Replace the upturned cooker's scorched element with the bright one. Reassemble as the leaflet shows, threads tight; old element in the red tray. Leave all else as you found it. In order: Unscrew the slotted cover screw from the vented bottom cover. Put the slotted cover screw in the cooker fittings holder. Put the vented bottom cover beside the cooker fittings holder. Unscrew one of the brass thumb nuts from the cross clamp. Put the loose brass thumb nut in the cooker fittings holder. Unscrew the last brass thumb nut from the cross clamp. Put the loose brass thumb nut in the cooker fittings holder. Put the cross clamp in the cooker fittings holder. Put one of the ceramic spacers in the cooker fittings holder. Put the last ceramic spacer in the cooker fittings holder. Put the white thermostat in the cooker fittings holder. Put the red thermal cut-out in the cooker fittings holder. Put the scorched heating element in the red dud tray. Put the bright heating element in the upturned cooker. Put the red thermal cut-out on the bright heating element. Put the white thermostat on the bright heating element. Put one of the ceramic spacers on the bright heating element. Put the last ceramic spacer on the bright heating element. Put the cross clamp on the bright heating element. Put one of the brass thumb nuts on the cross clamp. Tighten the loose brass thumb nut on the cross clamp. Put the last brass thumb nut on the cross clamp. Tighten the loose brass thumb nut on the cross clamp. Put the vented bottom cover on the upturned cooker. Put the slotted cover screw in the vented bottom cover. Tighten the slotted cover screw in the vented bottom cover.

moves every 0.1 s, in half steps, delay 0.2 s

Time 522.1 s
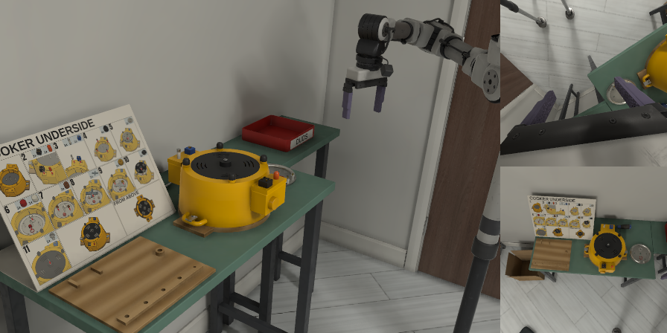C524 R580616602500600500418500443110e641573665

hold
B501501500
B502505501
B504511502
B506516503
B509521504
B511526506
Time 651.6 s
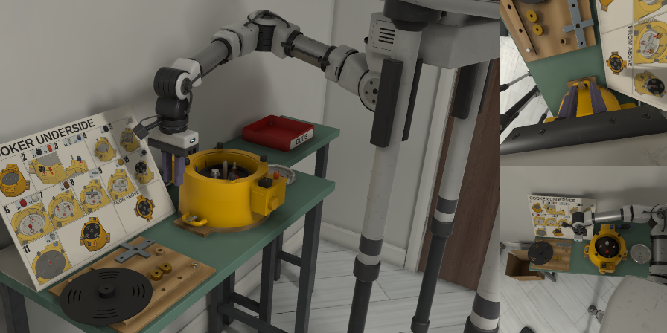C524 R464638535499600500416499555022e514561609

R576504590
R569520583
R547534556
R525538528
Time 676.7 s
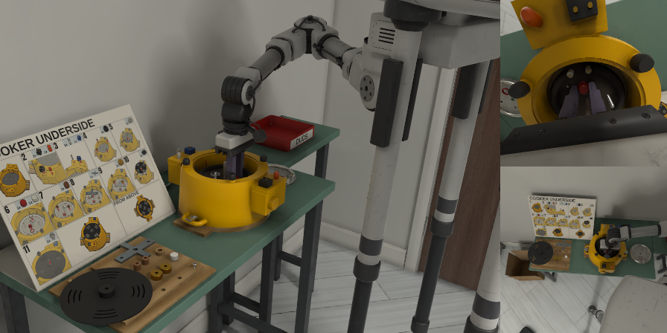C524 R495650562500600500445500416016e544569634

hold
R500478500
R498454497
R493434479e489476488
R484428454e467472477
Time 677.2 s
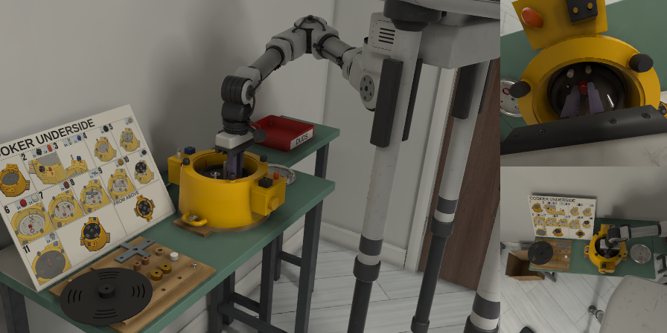C524 R494647562500600500445500416016e544567634

R470446423
R460472396
R455498383
R452512382
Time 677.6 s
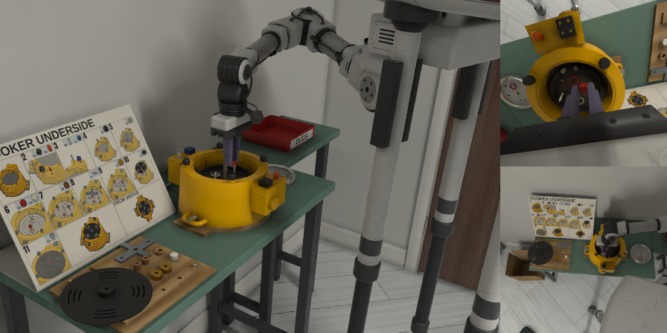C524 R490635550500600500445500416016e531562625

R453520384
R455524383
R455532387499500503500
R457546391
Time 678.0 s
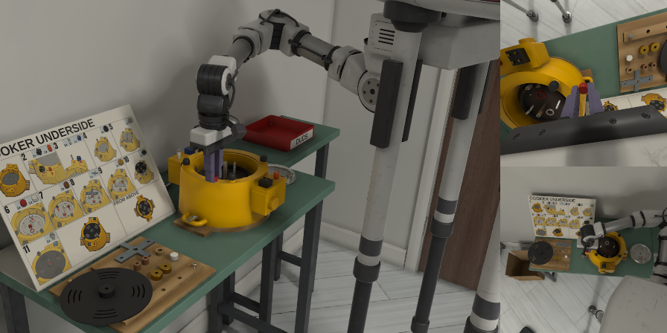C524 R480638525501600501445501416016e510564605

R461566405
R467586420
R477600446
R485604469
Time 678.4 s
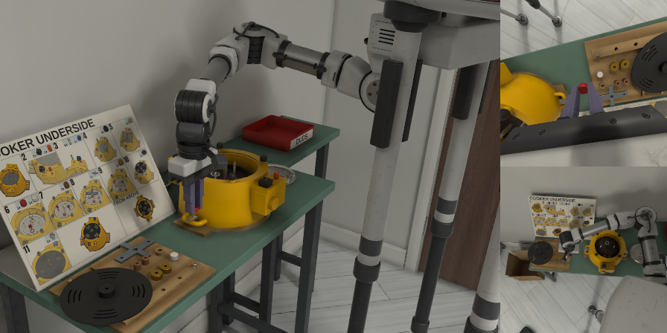C524 R473647506501600501445501416016e500570589

R492584491
R497558499498500501500
R498534501
R501524502
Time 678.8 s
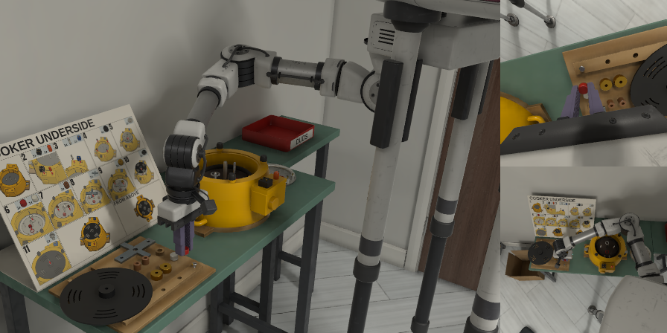C524 R470667498500600501445501416016e495581580

hold
R500504500
hold
hold
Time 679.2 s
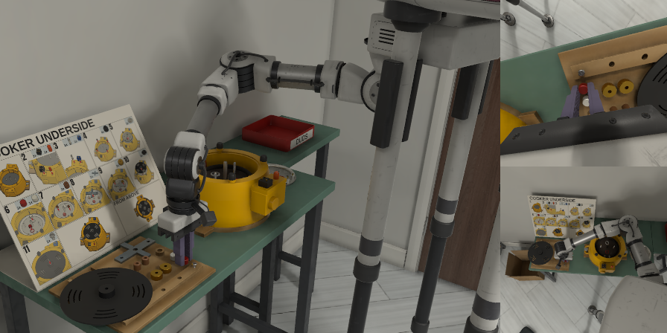C524 R470672498500600500445500416016e495584579

R500504500500500500510
hold
hold
hold
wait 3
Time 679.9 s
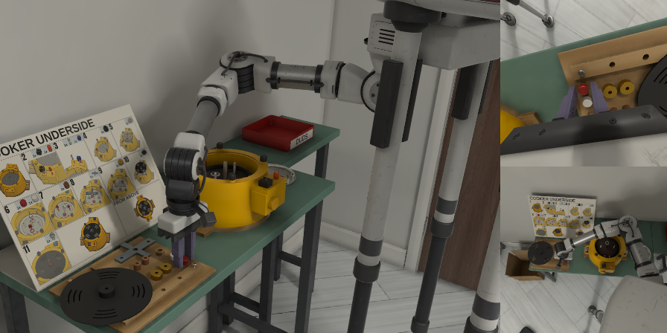C524 R470672498500600500445500416026e495584579

hold
R500476500
R501448502
R504416511500506500500
R507400526500516500540
R515396551500534500540
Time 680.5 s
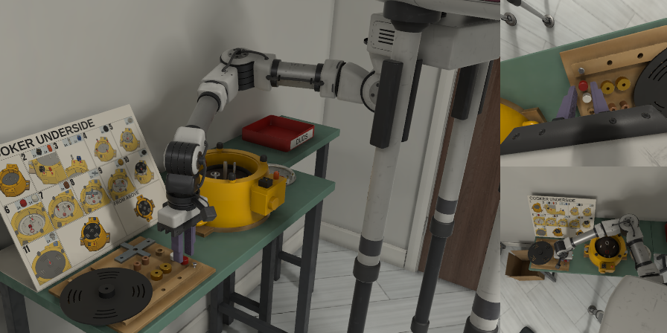C524 R470665498500600500445500416026e496579581

R523406579500552500540
R528430603499568498540
R531452618501578497540
R534470626501582497531
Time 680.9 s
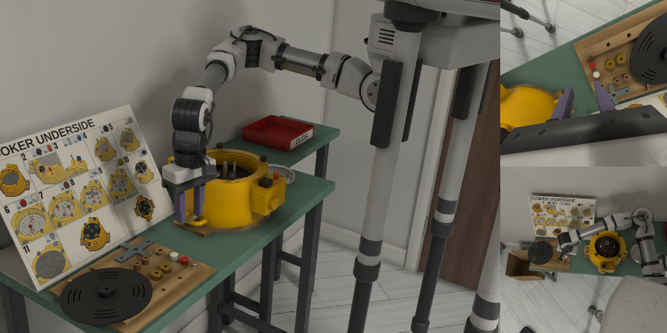C524 R472646508499600500428499431046e501569592

R535476627502584499500e590472599
R536480629500586500500
R535482627500586500500
R535492627501582497500
